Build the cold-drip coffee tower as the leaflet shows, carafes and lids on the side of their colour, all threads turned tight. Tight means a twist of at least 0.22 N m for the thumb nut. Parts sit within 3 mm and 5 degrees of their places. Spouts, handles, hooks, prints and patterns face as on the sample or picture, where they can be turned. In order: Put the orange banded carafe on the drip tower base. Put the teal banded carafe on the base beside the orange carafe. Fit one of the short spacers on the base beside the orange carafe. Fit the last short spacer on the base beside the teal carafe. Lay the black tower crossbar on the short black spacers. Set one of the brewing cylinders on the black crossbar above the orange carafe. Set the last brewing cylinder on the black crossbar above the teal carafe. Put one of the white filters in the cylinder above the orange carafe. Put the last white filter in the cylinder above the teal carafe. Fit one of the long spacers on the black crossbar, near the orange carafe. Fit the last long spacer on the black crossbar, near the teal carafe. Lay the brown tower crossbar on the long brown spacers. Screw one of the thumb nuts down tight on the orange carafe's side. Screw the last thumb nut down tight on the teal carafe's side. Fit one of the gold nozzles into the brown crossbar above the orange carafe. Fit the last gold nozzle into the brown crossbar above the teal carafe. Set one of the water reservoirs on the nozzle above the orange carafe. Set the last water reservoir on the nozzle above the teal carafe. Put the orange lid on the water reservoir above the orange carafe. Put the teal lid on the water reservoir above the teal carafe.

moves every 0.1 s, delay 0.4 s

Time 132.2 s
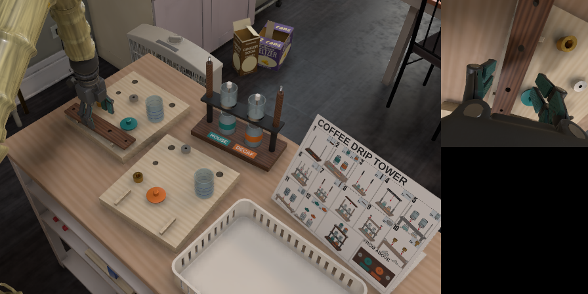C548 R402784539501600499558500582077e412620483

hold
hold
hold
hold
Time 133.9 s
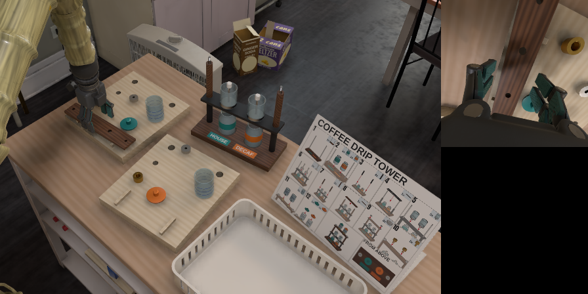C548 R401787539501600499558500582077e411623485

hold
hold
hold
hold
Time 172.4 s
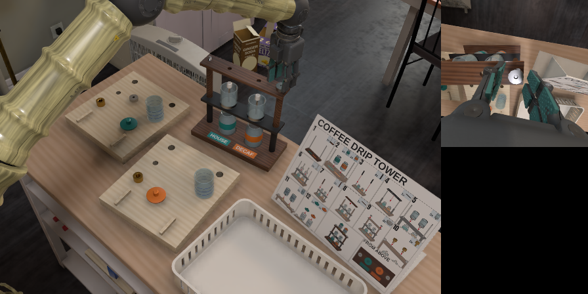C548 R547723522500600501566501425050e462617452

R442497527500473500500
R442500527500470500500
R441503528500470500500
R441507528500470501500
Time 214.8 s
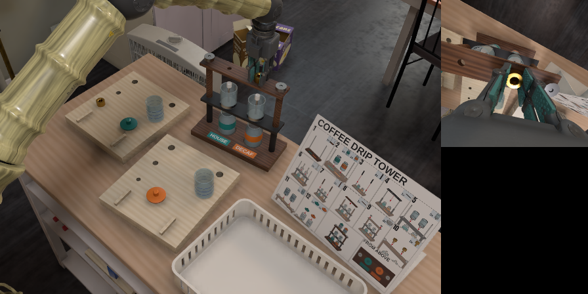C548 R532729531500600500585500447026e459616454

hold
R499501501
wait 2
R500502500
R500503500
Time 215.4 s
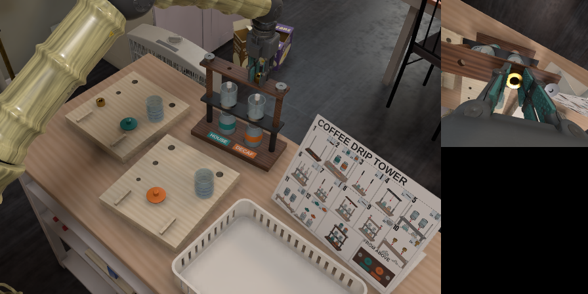C548 R532729531500600500585500447026e459616454

hold
R499503500499500500500
hold
R500503501
hold
R500503500
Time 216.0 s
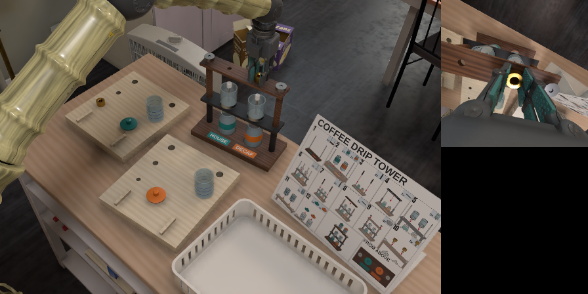C548 R532729532500600500585500447026e459616454

R500503499
hold
hold
R499503499
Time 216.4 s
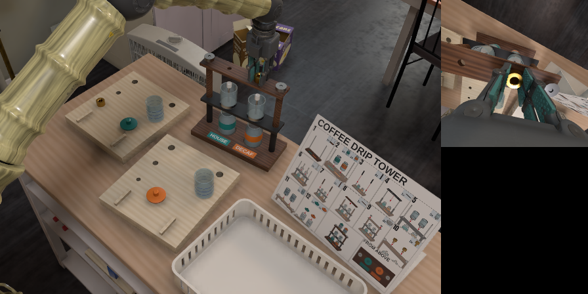C548 R532729532500600499585500447026e459617454

R498503499
hold
R498504501
R499503501
R500503502
hold
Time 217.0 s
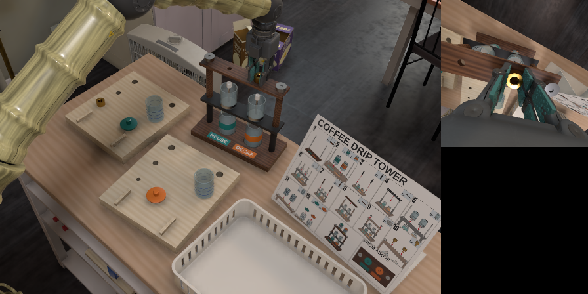C548 R532729531500600500585500447026e459616454

R501503502
R502503501
hold
R503504501
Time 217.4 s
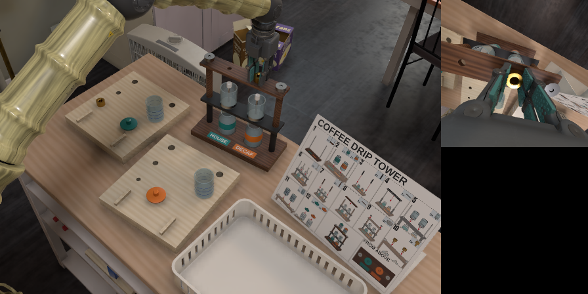C548 R532729532500600499585500447026e459616454

R503504500
R503504499
R503503498
R502504498
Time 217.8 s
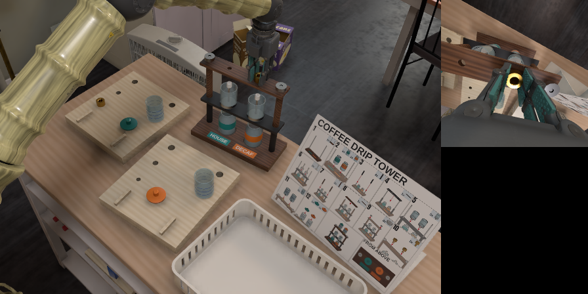C548 R532729532499600499585500447026e459617455

R502504498
R503503497
hold
R502504497
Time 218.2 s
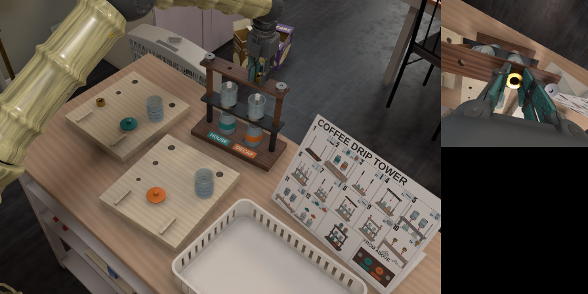C548 R532729532499600499585500447026e460617454

R501504496
R501504495
R500504496
hold
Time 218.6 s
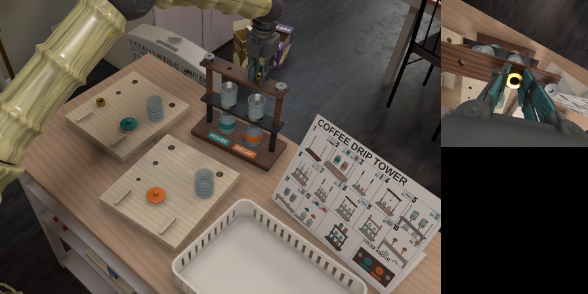C548 R532729531499600500585501447026e460616454

R500503498
R500504499
R499504500
R499503501
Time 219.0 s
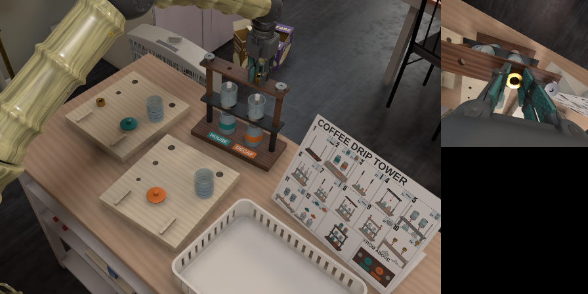C548 R532729531500600500585500447026e459616454

hold
R499504501
hold
R498503502500499500500
R499503503
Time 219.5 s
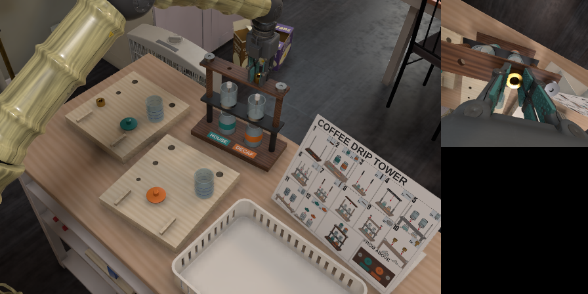C548 R532729531500600500585500447026e459616454

R500503502
hold
R500503503
R500503504
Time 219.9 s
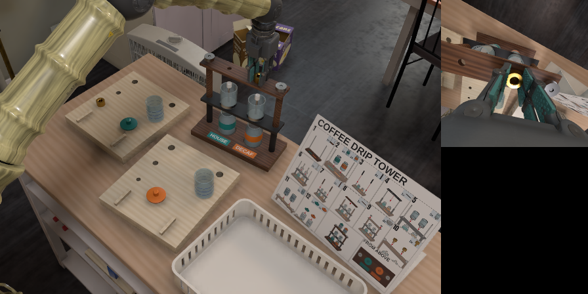C548 R532729532500600500585500448026e459616454

R501504504
R501504503
R501503503
R502503502
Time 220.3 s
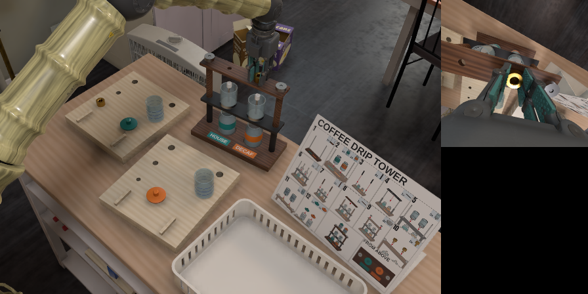C548 R532729532500600499585500448026e459617455

R502504502
R503504500
hold
R504504499
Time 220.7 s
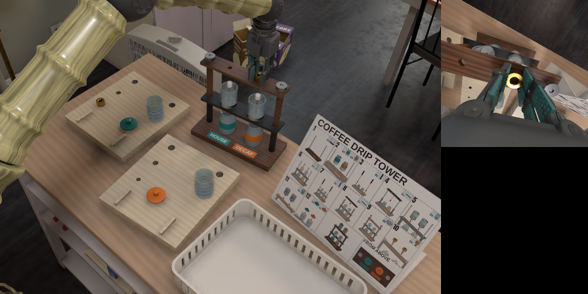C548 R533729532499600499585500448026e459618455

R504504499
R505504498
hold
R505504497
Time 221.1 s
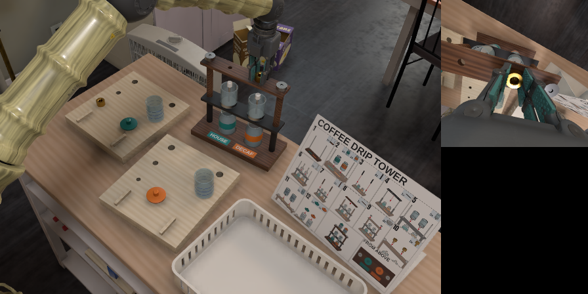C548 R533729532499600499585500448026e460618455

R504504497
R502504498500501499500
R500504499
R499504499500500499500
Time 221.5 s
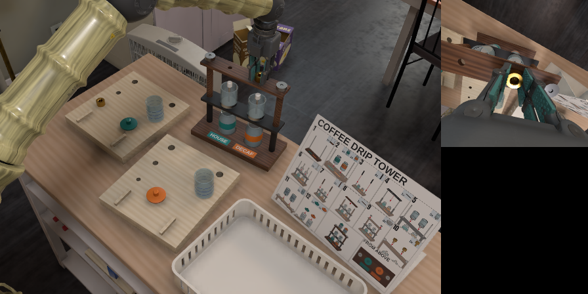C548 R533729532499600499585501448026e460618454

R503504500
R503504500499499500500
R502504500
R500504500
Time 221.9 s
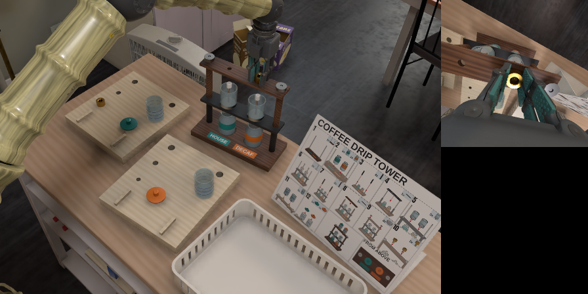C548 R532729531499600500585500447026e460617454

R500503500500501500500
hold
R499504500
hold
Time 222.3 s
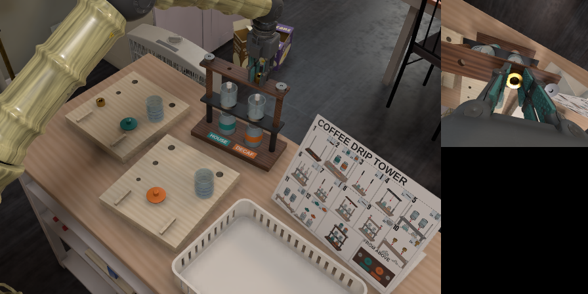C548 R532729531499600500585500448026e460617454

R499503500
R499503500499500500500
hold
R499503499
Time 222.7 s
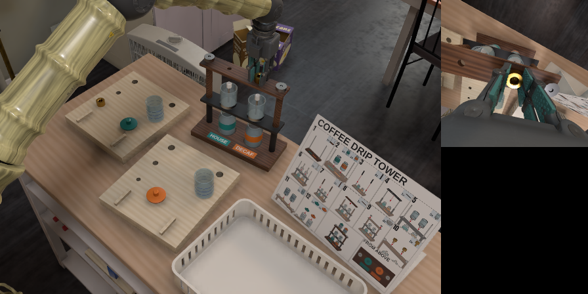C548 R532729531500600500585500447026e459616454

R499503498
R498503497
hold
R499504497
